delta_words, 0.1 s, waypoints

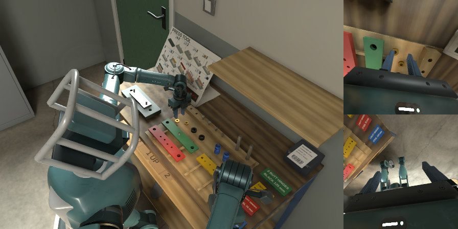R 137 718 322, 0 100 0, 14 0 -99, 110. L 41 1007 1001, 0 100 0, 81 0 59, 35. Base. Camera 1055, 0 71 70, 100 0 0

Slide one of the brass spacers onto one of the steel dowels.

R right 0 L left 6 near 7 tipaway 0 B500500500
